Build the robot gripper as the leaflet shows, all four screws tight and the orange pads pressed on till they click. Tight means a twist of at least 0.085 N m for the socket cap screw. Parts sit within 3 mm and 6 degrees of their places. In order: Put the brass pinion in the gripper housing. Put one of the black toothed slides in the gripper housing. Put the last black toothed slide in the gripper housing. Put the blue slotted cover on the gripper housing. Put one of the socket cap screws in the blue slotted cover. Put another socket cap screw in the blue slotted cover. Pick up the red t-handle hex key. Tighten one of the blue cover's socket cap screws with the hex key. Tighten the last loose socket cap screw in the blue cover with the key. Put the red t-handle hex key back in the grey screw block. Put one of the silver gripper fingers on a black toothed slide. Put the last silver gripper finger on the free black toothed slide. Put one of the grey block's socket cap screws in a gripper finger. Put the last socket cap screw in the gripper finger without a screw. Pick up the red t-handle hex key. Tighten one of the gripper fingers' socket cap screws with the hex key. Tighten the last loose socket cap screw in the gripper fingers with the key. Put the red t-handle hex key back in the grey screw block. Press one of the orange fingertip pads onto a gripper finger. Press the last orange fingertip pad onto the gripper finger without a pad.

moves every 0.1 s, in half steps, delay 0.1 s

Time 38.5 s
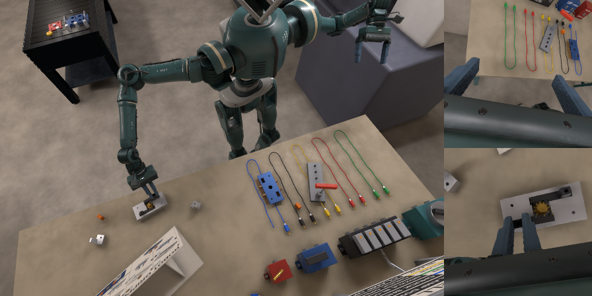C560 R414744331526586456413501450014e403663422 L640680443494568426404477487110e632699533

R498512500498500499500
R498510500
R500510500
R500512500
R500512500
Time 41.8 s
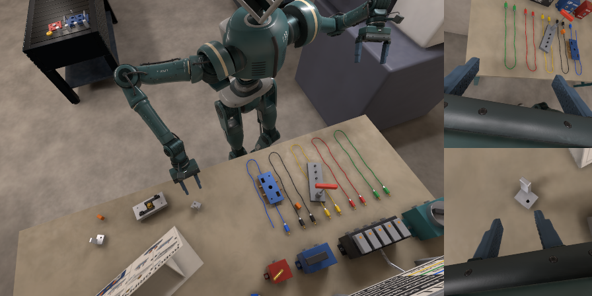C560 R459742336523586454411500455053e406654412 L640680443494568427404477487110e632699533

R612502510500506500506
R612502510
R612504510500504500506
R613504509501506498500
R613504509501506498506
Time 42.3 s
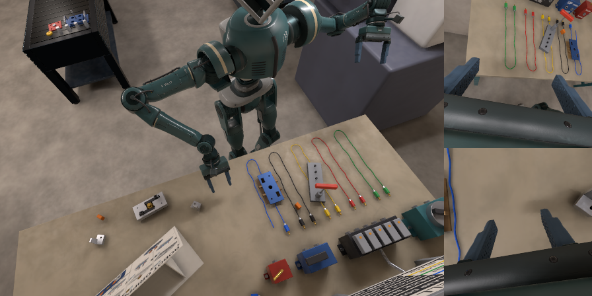C560 R485743338521586453409500459066e412663393 L640680443494568426404477487110e632699533

R613502509500504500500
R614504511500504500506e592526403
R614504511500504500500
R612502510500504500506
R608504512500504500500
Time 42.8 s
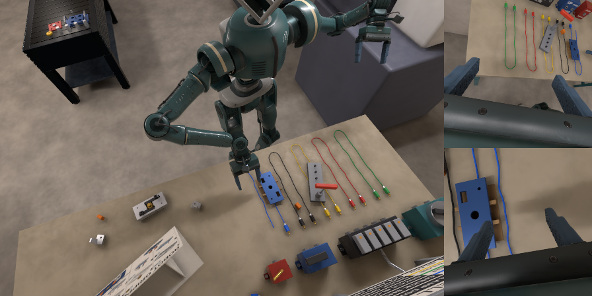C560 R518744341519586452407500463083e433670368 L640680443494568427404477487110e632699533

R599502511500504500500
R576502508500504500500
R552500504
R525502502
R508500500500500500505
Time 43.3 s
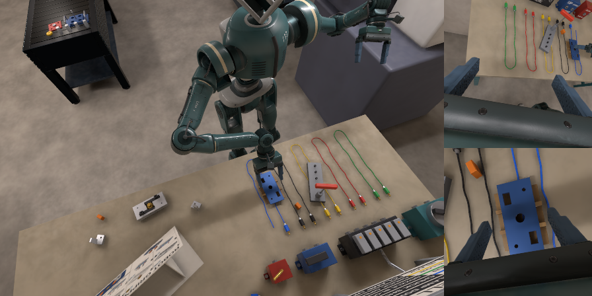C560 R538744344517586452406500466084e456676356 L640680443494568427404477487110e632699533

R500500500
R500500500500500500497
R500500500
hold
hold
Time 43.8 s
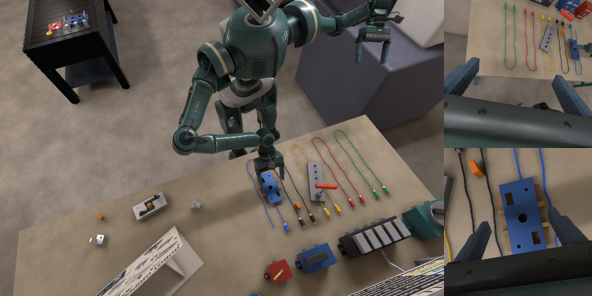C560 R538744344517586452406500466086e458676356 L640680443494568426404477487110e632699533

R497516497
R496532493501500498500e500506502
R496536493
R498530492
R499528494
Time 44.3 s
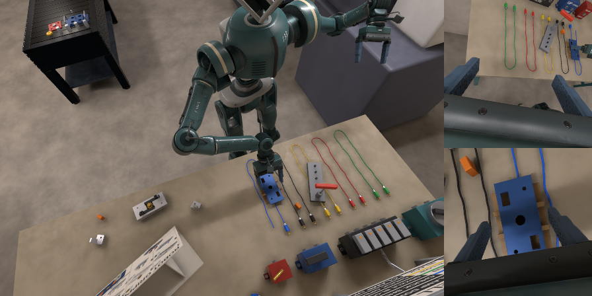C560 R538750342518586453406501466086e457677356 L640680443494568426404477487110e632699533

R501524494
hold
hold
R500500500
R500500500500500500460
R500500500500500500460
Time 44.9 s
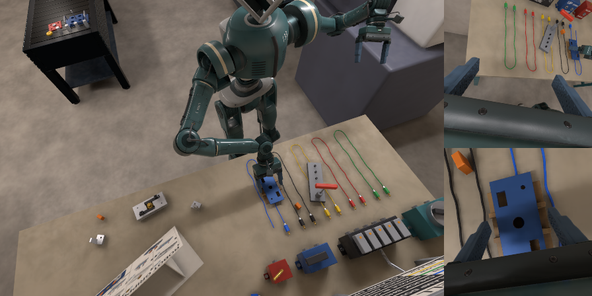C560 R538754341518586453406501466086e458679356 L640680443494568426404477487110e632699533

R500500500500500500460
R500500500500500500460
R500500500500500500460
R500500500500500500490
R500500500500500500490
R500500500500500500490
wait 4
R481486497500506500500
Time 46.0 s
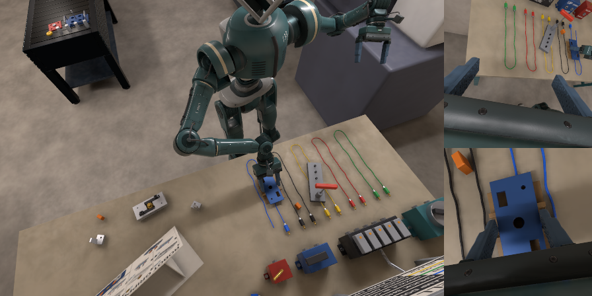C560 R538754341518586453406501466063e458679356 L640680443494568426404477487110e632699533

R459468492500514500500
R436448483500522500500
R421438480500528500500
R406436478500534500500
R400440477500536500500e429464536
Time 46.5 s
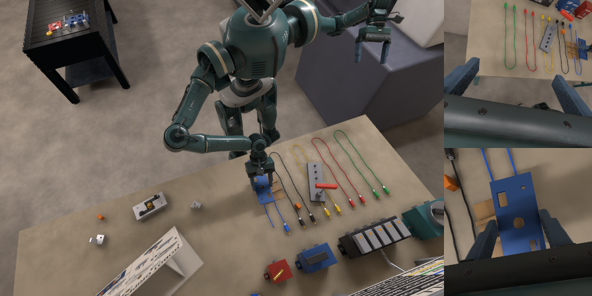C560 R526745338511586451402501480063e448675360 L640680443494568426404477487110e632699533

R393450477500538500500e428466542
R389456476500540500500
R387466474500540500500
R385476475500540500500
R385486475500542500500
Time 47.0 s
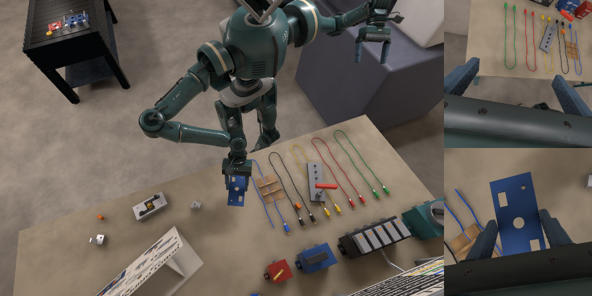C560 R498732332494586450401502514063e429667371 L640680443494568426404477487110e632699533

R383494475500542500500
R383500475500542500500
R383506477500542500500
R383508477500542500500
R383510477500542500500
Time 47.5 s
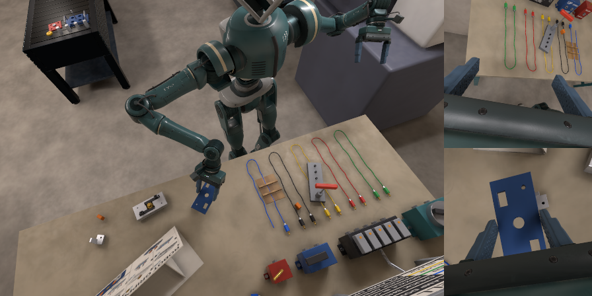C560 R468731325477587456413502550063e417664385 L640680443494568426404477487110e632699533

R386514479500542500500e482498527
R386518479500540500500e488500519
R390520480500538500500e493500512
R401520481500536500500e497500503
R422518486500528500500e500502498
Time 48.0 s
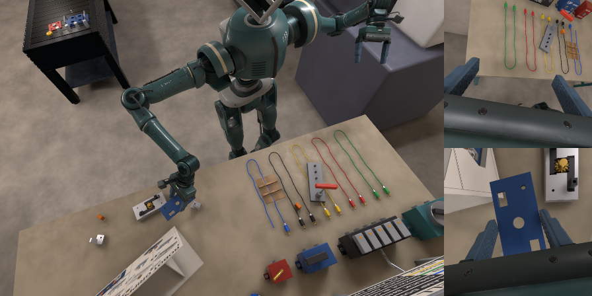C560 R438735319463587468437502578063e413663392 L640680443494568426404477487110e632699533

R448512490500520500500e501502496
R474504496e501500496
R491500498e500500498
Re500500500
hold
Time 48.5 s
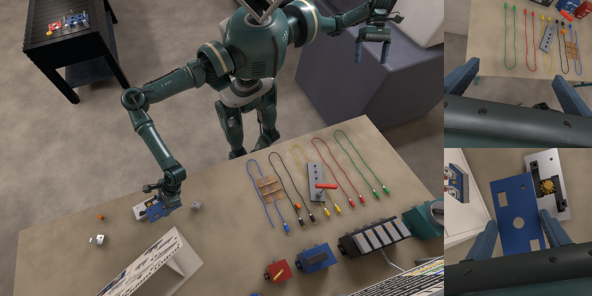C560 R426738316458587474450502586063e413663391 L640680443494568426404477487110e632699533

R499500502
R483502506
R462506513500500502500
R441510521
R430512524499502502500
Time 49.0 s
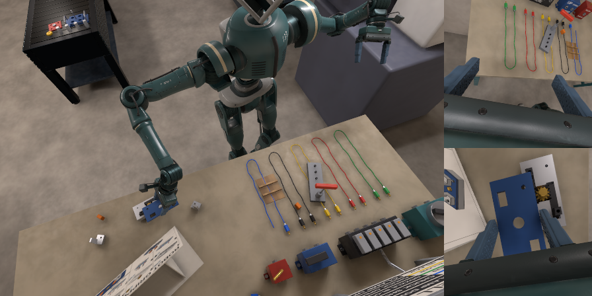C560 R421739318458587474450501586063e412662393 L640680443494568426404477487110e632699533

R430514524e483500533
R439514519500500502500
R460518512
R481522507
R495514503
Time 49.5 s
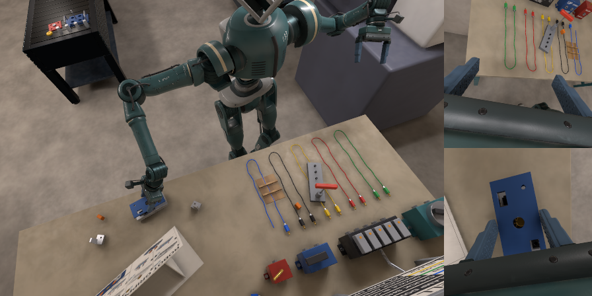C560 R406744323457586474450501587063e408661401 L640680443494568426404477487110e632699533

hold
hold
hold
R502500500
R502504500
R502508500498500500500
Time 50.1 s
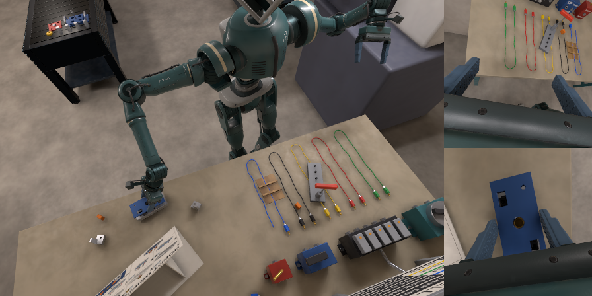C560 R406745323457586474450501587063e408661400 L640680443494568426404477487110e632699533

R502510500
R502510500
R500510500
R500510500
R500510500
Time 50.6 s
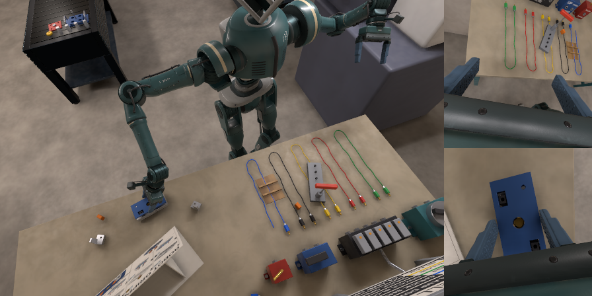C560 R406747323457586473450502587063e409662399 L640680443494568426404477487110e632699533

R500510500
R500510500
R500510500
R500510500
R500510500
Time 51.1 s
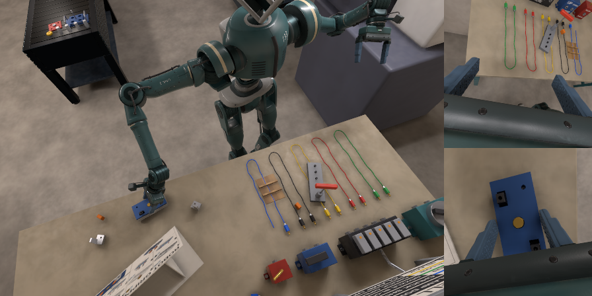C560 R406750323457586473450502587063e410662398 L640680443494568426404477487110e632699533

hold
hold
R500500500
hold
hold
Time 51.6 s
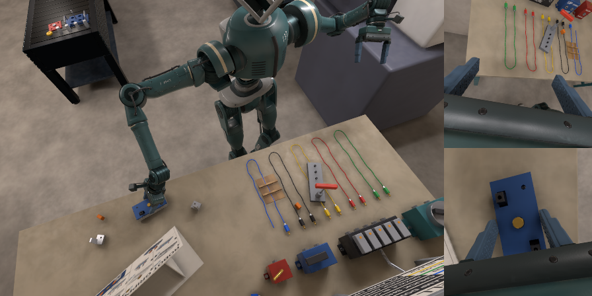C560 R406751323456586474450501587063e410662397 L640680443494568426404477487110e632699533

hold
hold
hold
R500502500500500500514
R500502500500500500509
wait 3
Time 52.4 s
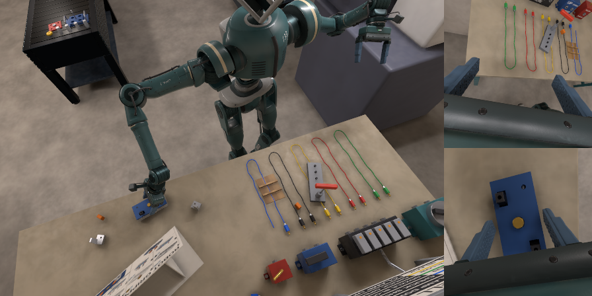C560 R406751323456586473450501587072e410662397 L640680443494568426404477487110e632699533

hold
R502478501
R507460502
R531458507501498498500
R557470513503496497500
R589480517505494495500
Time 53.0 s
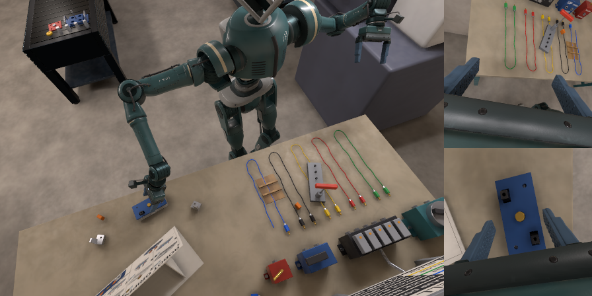C560 R410744324457587474449501586072e409661400 L640680443494568426404477487110e632699533

R607486523506492492500
R617490525508492492500
R620492526508492492503
R620494526506492492500
R617494525506492492493
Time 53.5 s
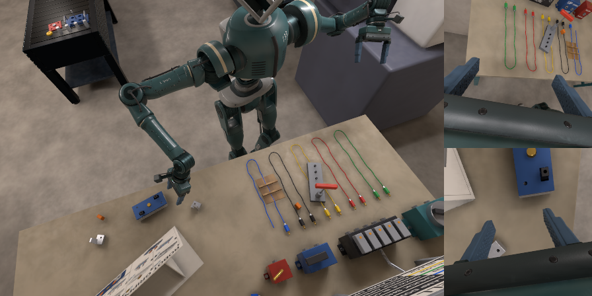C560 R435741330464590476444500583073e410661396 L640680443494568426404477487110e632699533

R620496526508492492500
R620496526508492492487
R620498526506492492500
R620498526506492492493
R620500526506492492500e557512430
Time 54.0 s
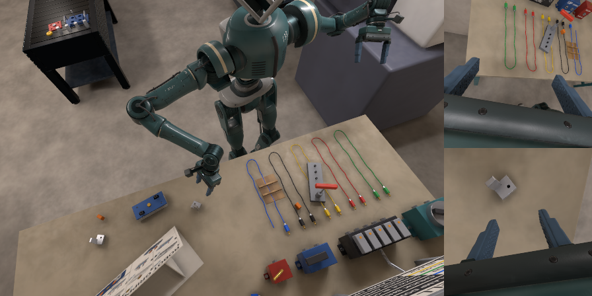C560 R469740338472594479438499578056e418665383 L640680443494568427404477487110e632699533

R620500526508492492493
R619500524506492492500
R618502527508492492493
R618502527506492492500
R620502528506492492494
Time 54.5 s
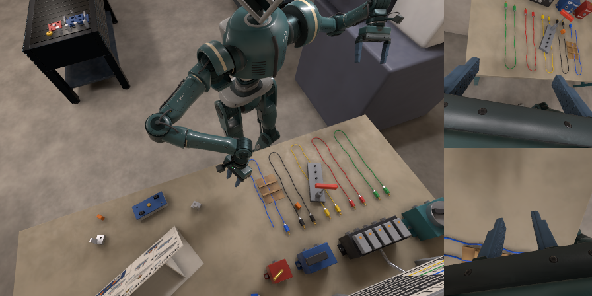C560 R500740345480597484432498573040e436668366 L640680443494568427404477487110e632699533

R620502526506492492500e596510454
R620502526508492492496
R618502527508492492500
R618506529506492492497
R618508527506492490500
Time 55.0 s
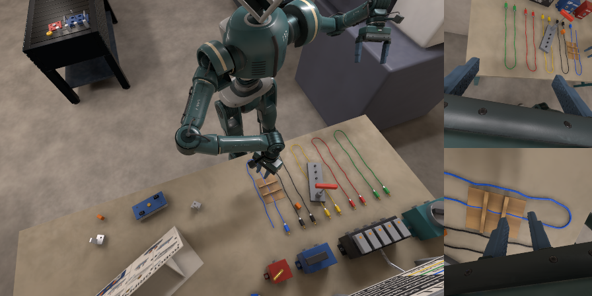C560 R531740352487598489427498568027e461672354 L640680443494568427404477487110e632699533

R618510527506492490500
R618512527506492492500e600512498
R618514527506490492500
R618514527506492492500
R616516527506492492503
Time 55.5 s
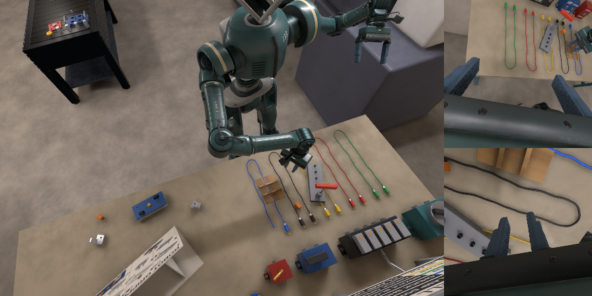C560 R562743360494600494422499562027e488676353 L640680443494568427404477487110e632699533

R611516526506492492500
R605516524506492490497
R583512519504494493500
R556508511501496496500
R528504505
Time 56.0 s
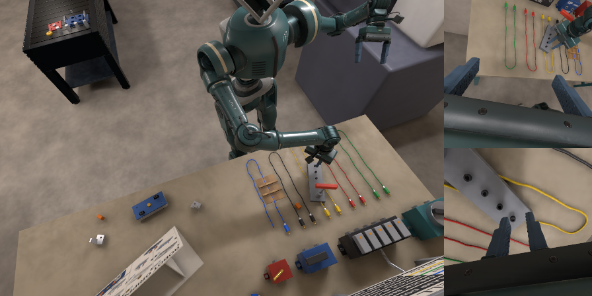C560 R587747366500600499418500558024e512681360 L640680443494568427404477487110e632699533

R509502502
R500500498500500498500
hold
hold
hold
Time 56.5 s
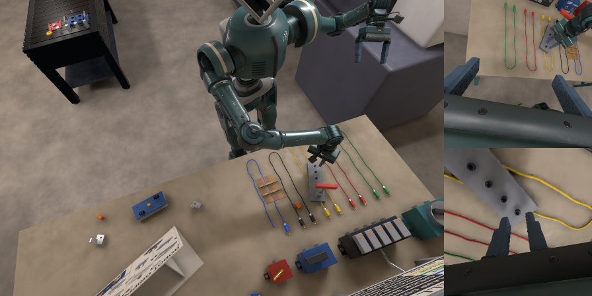C560 R590747367501600499418501557024e515681362 L640680443494568426404477487110e632699533

R499514496
R497528495500502500500
R497532497
R498526499
R500514500
hold
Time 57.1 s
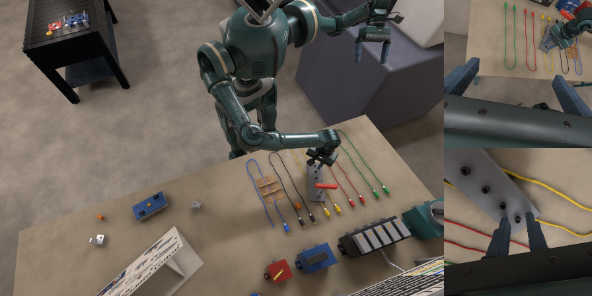C560 R589753366501600499418501558024e514684362 L640680443494568426404477487110e632699533

hold
R500500500502500500476
hold
R500500500500500500500
R500500500
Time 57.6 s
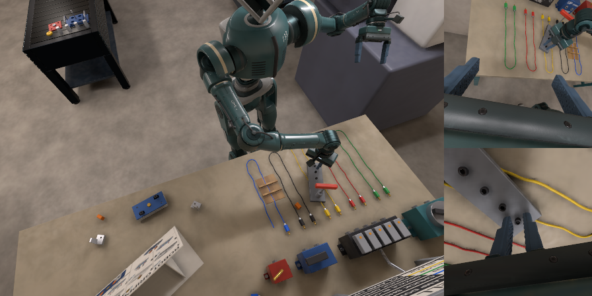C560 R589753366501600500419501558013e514684362 L640680443494568426404477487110e632699533

hold
hold
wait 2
R500480500
R496460499
R476452494
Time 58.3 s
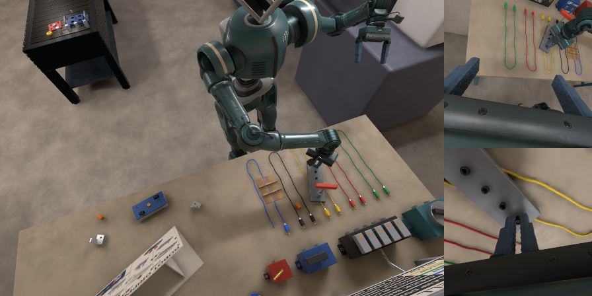C560 R589751366501600499418501558009e514684362 L640680443494568426404477487110e632699533

R452456489
R424458484
R404460478502498501500
R391462477
R391464477500498502500
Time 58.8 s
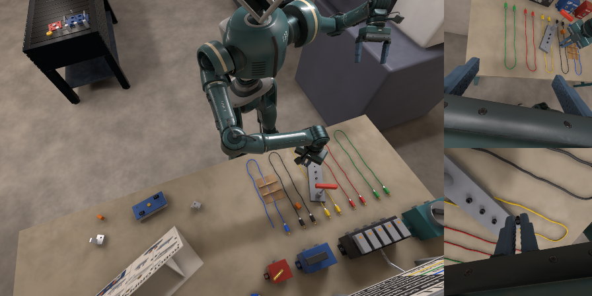C560 R572740362501600500418501557009e499678355 L640680443494567426404477487110e632699533

R391464475e392472488
R391466475e390472496
R389470476500498502500e388474505
R387476476
R387480476502498501500
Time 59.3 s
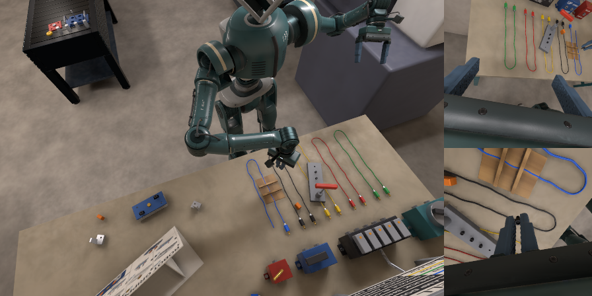C560 R546731356501600499417502556009e470672352 L640680443494567426404477487110e632699533

R387482474502498500500
R387486474
R387492474500498502500
R385496475500498502500
R385498477
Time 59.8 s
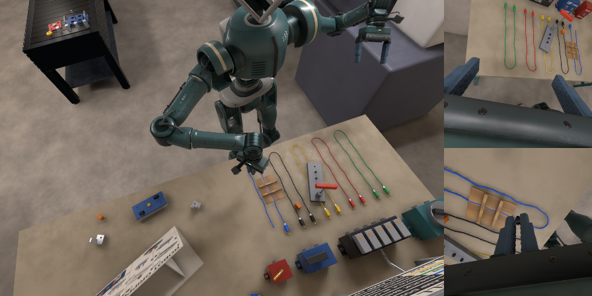C560 R514727348501600500416501555009e442668362 L640680443494567426404477487110e632699533

R383500475500498500500
R385500475
R387500474
R387500474500498502500
R385502475
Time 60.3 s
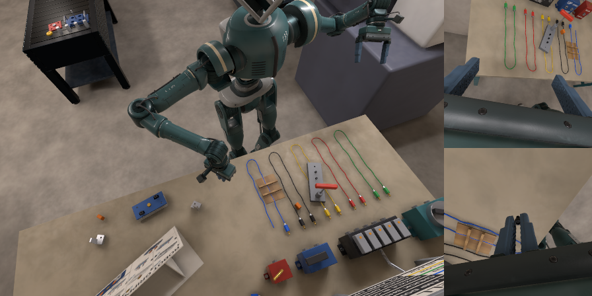C560 R484727342501600500416501554009e421664379 L640680443494567426404477487110e632699533

R385502475
R385506477e466492554
R387508476500498500500e475496547
R387512474e481496540
R387516476e485494532
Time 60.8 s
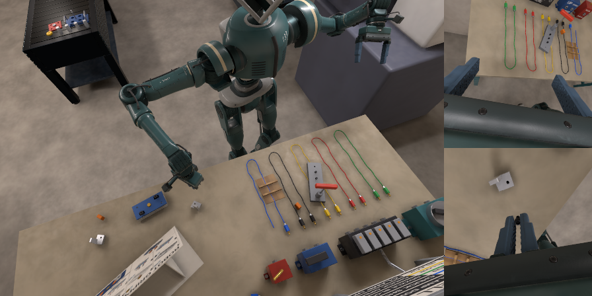C560 R454728335502600500415501552009e411662395 L640680443494568426404477487110e632699533

R387520476499498502500e489496523
R389524476e494498516
R389528476500498500500
R391530477500498500500
R391532475
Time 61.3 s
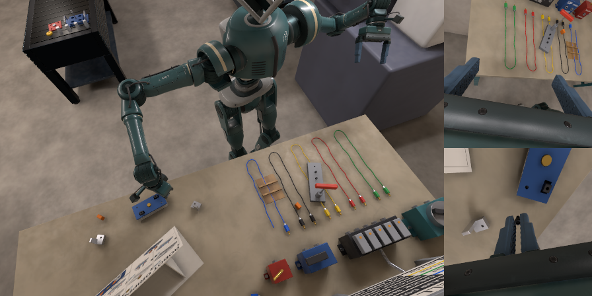C560 R425734328502600500414501551009e409661400 L640680443494568426404477487110e632699533

R391534475499498502500
R395534476
R404532478
R426524483500498500500
R448516488
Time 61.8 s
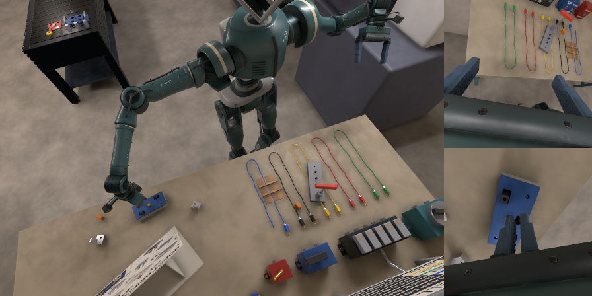C560 R398743322501600500414501550009e412662393 L640680443494568426404477487110e632699533

R474510494
R491504498
hold
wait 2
R502504500
R501508498
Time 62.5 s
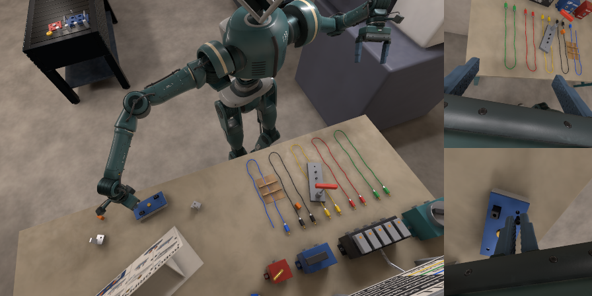C560 R393745321501600500413501550009e415664388 L640680443494568426404477487110e632699533

R500512498500502502500
R500512500
R500510500
R502510500
R500512500
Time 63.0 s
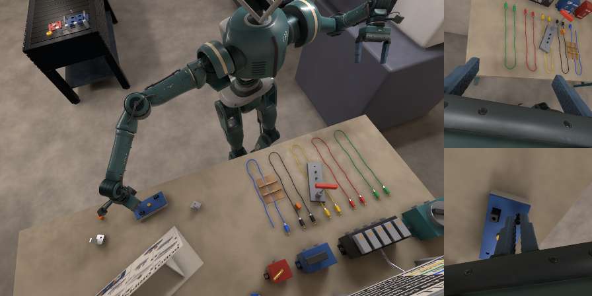C560 R394747321501600500414500550009e415664387 L640680443494568426404477487110e632699533

R500512500
R500510500
R500510500
R500510500498500500500
R500496500500500500500
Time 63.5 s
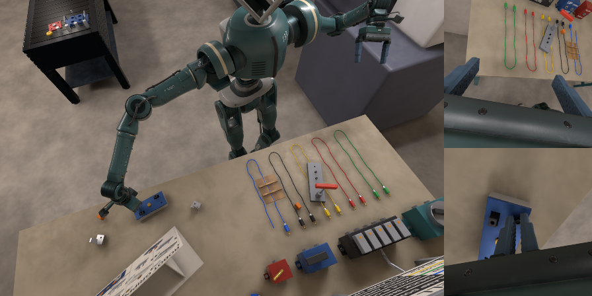C560 R394750321500600500414500550009e416665386 L640680443494568426404477487110e632699533

R500496500
hold
hold
hold
hold
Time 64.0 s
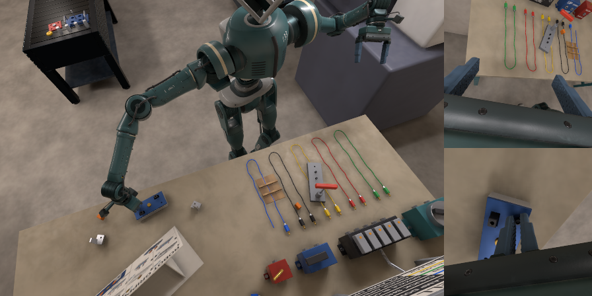C560 R394750320500600500414500550009e416665386 L640680443494568427404477487110e632699533

R500500500
hold
hold
hold
hold
R500500500500500500514
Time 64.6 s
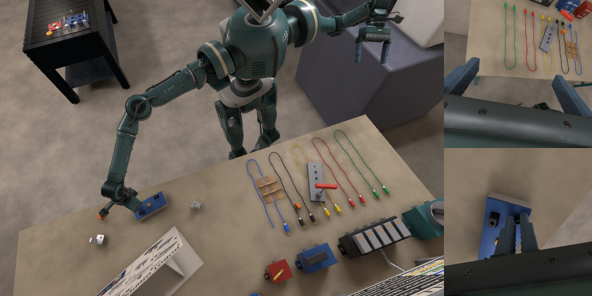C560 R394750320500600500414500550009e416665386 L640680443494568426404477487110e632699533

R500500500500500500507
hold
hold
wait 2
R502478501
R507458502
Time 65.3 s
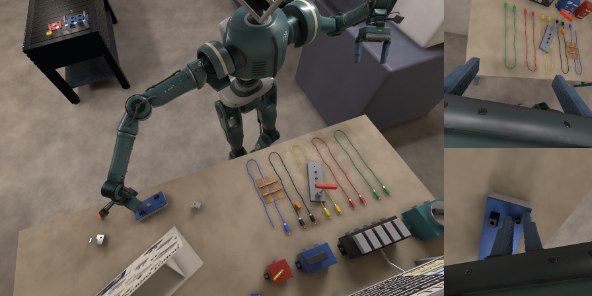C560 R394750321500600500414500550016e416665386 L640680443494568426404477487110e632699533

R531460507498500499500
R560474510496500501504
R588490515496502501500
R606498519496502501500
R616502521496502501500
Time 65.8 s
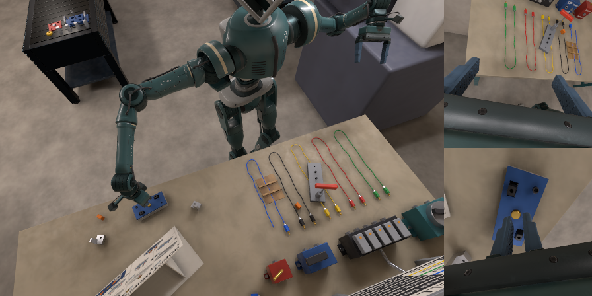C560 R408743323499600498414501551016e411661394 L640680443494568426404477487110e632699533

R618502520497502503505e494502510
R618502520499502502505
R620502520496502501500
R616502521
R618502520496502501500
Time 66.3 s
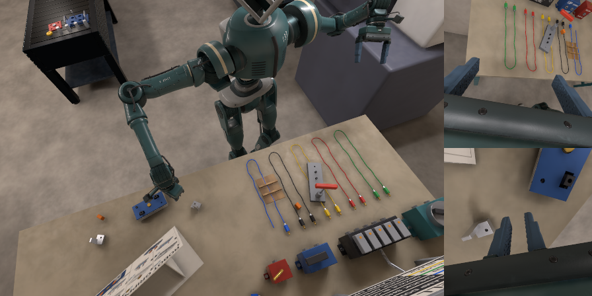C560 R438743329497600494415501552021e410660397 L640680443494568427404477487110e632699533

R618502520
R619504522496502501503
R616502521496502501500
R618502520497502503496
R618502520497502503500
